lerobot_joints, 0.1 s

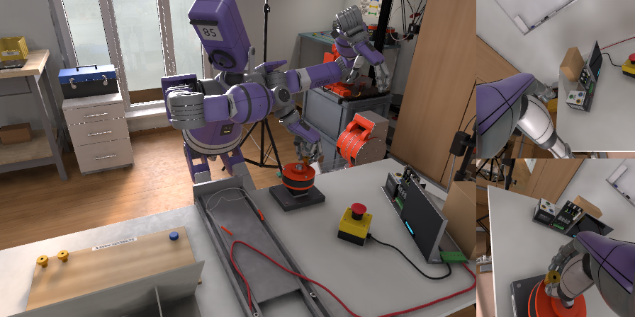R joints 140 16 -93 117 70 -66 65, 428 122 136, 0 0 -100, 72 70 0, 19, tips 15 30 125, 24 64 125, 6 64 125, -10 43 55. L joints 152 82 -61 119 89 -116 51, 379 372 335, 0 0 -100, -94 -34 0, 96, tips 15 12 123, 21 -106 124, 4 -106 125, -13 -107 122. Torso joints 294. Base. Camera 1212 -469 688, -79 35 -50, 41 91 -1
{"right_j1.pos": 139.6, "right_j2.pos": 15.7, "right_j3.pos": -92.8, "right_j4.pos": 116.8, "right_j5.pos": 70.2, "right_j6.pos": -66.1, "right_j7.pos": 64.8, "right_grip.pos": 19, "right_thumb_x.pos": 14.8, "right_thumb_y.pos": 30.1, "right_thumb_z.pos": 124.6, "right_index_x.pos": 23.9, "right_index_y.pos": 63.9, "right_index_z.pos": 124.9, "right_middle_x.pos": 6.5, "right_middle_y.pos": 63.7, "right_middle_z.pos": 124.8, "right_ring_x.pos": -9.9, "right_ring_y.pos": 42.8, "right_ring_z.pos": 55.4, "left_j1.pos": 151.6, "left_j2.pos": 81.6, "left_j3.pos": -60.7, "left_j4.pos": 119.0, "left_j5.pos": 89.3, "left_j6.pos": -115.8, "left_j7.pos": 50.8, "left_grip.pos": 100, "left_thumb_x.pos": 15.1, "left_thumb_y.pos": 12.0, "left_thumb_z.pos": 123.1, "left_index_x.pos": 21.1, "left_index_y.pos": -105.7, "left_index_z.pos": 124.2, "left_middle_x.pos": 4.0, "left_middle_y.pos": -106.2, "left_middle_z.pos": 125.3, "left_ring_x.pos": -12.5, "left_ring_y.pos": -106.9, "left_ring_z.pos": 121.6, "t1.pos": 294.1, "forward.pos": 0.0, "left.pos": 0.0, "turn_left.pos": 0.0}

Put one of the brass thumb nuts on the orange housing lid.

{"right_j1.pos": 142.8, "right_j2.pos": 6.2, "right_j3.pos": -94.5, "right_j4.pos": 114.9, "right_j5.pos": 68.4, "right_j6.pos": -84.2, "right_j7.pos": 98.2, "right_grip.pos": 4, "right_thumb_x.pos": 16.7, "right_thumb_y.pos": 43.6, "right_thumb_z.pos": 120.8, "right_index_x.pos": 22.9, "right_index_y.pos": 58.9, "right_index_z.pos": 123.5, "right_middle_x.pos": 5.5, "right_middle_y.pos": 57.5, "right_middle_z.pos": 122.3, "right_ring_x.pos": -9.9, "right_ring_y.pos": 42.0, "right_ring_z.pos": 55.9, "left_j1.pos": 151.2, "left_j2.pos": 81.9, "left_j3.pos": -61.0, "left_j4.pos": 119.2, "left_j5.pos": 89.1, "left_j6.pos": -115.4, "left_j7.pos": 50.8, "left_grip.pos": 100, "left_thumb_x.pos": 15.1, "left_thumb_y.pos": 12.0, "left_thumb_z.pos": 123.1, "left_index_x.pos": 21.1, "left_index_y.pos": -105.7, "left_index_z.pos": 124.2, "left_middle_x.pos": 4.0, "left_middle_y.pos": -106.2, "left_middle_z.pos": 125.3, "left_ring_x.pos": -12.5, "left_ring_y.pos": -106.9, "left_ring_z.pos": 121.6, "t1.pos": 296.4, "forward.pos": -0.1, "left.pos": 0.2, "turn_left.pos": 0.0}
